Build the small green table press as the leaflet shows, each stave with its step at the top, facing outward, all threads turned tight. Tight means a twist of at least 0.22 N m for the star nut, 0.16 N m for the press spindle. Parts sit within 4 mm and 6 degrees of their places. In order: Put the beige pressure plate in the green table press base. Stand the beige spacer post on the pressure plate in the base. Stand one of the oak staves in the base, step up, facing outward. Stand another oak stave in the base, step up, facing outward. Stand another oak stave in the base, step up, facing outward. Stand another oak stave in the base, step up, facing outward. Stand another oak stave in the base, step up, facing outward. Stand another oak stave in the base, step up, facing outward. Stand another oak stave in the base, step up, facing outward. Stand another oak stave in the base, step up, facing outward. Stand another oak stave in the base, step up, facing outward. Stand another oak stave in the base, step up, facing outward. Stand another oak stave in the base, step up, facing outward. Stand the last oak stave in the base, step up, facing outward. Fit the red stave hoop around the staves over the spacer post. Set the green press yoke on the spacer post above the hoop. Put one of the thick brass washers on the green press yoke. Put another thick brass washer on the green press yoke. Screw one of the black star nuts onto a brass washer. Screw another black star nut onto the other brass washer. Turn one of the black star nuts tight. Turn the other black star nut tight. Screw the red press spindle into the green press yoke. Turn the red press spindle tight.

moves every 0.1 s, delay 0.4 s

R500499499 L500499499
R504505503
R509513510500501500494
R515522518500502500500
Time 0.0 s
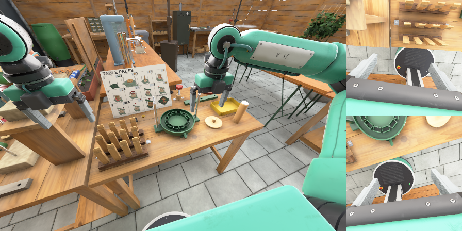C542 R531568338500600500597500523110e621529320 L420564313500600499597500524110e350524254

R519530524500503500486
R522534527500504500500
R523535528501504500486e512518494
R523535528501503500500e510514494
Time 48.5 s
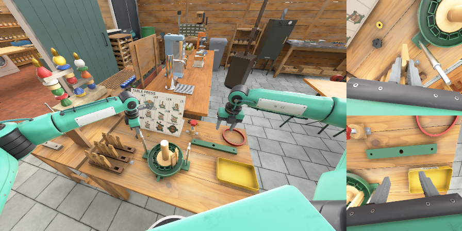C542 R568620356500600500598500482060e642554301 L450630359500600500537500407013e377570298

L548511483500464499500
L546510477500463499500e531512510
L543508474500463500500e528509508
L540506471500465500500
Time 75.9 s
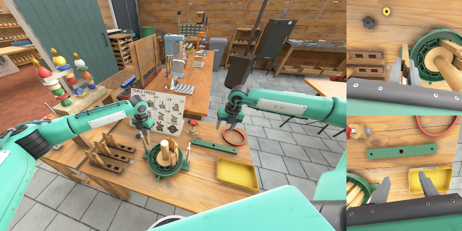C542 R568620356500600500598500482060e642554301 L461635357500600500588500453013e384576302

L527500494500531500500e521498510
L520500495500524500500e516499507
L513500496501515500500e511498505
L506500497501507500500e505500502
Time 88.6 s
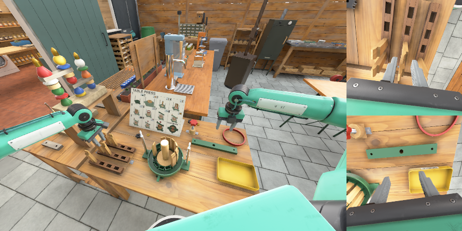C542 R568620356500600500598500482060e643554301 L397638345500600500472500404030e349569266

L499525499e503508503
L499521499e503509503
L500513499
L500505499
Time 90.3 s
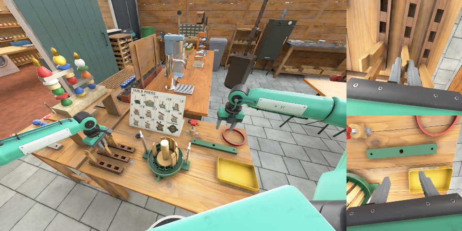C542 R568620356500600500598500482060e643554301 L397649345500600500472500404013e350573267

L528489488500495500500
L540492483500493500500
L547493481500492500500e509500515
L549494481500491499500e511500518
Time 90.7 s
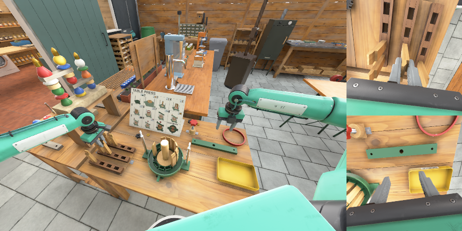C542 R568620356500600500598500482060e643554301 L399641344500600500473500404013e349571267

L550494481500491499500
L550495481499492499500
L549495482499492500500
L549495483500491500500
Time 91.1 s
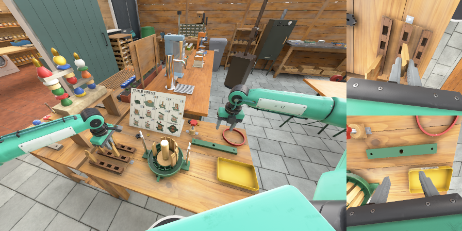C542 R568620356500600500598500482060e643554301 L417638338499600501483500401013e351571270

L550495485500491500500
L551495486500491499500e531504531
L551497489500491499500e533504531
L551498491500492499500
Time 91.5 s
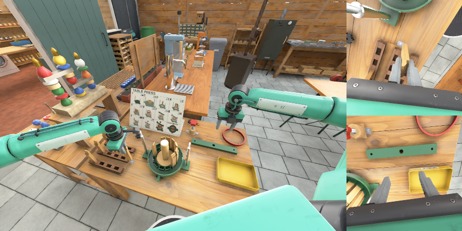C542 R568620356500600500598500482060e643554301 L438636330499600500496500400013e358572280

L551501491500492500500
L551503491500492500500
L549504491500492500500
L544503492500494499500
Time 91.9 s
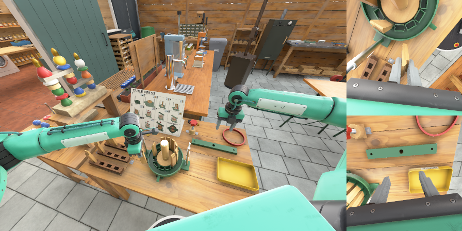C542 R568620356500600500598500482060e642554301 L460635326500600500510500401013e370574293

L533502494500497499500
L521501496
L510500498
hold
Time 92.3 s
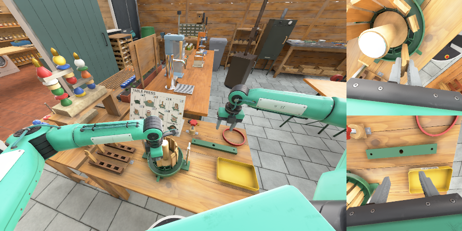C542 R568620356500600500598500482060e642554301 L482636322499600500522500402013e388578304

hold
hold
hold
L499503499
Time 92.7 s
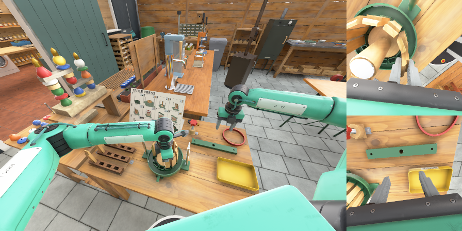C542 R568620356500600500598500482060e642554301 L490637321500600500523500403013e398580309

L499507498500500499500
L499510498
L499510499
L499511499
L499511499e501503499
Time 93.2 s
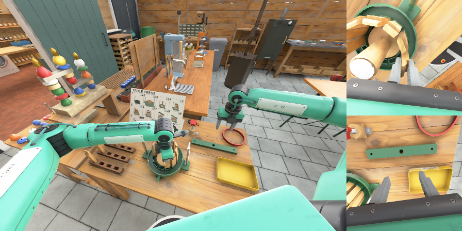C542 R568620356500600500598500482060e642554301 L490637321500600500523500403013e398581308

L500507499
L500502499
hold
hold
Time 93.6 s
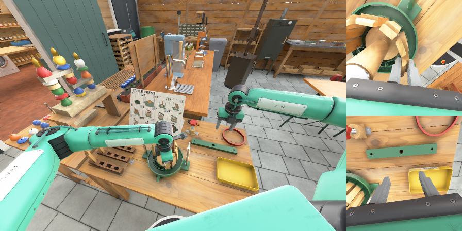C542 R568620356500600500598500482060e642554301 L490642321501600500523499403013e397584308

L499500499500500500514
hold
hold
hold
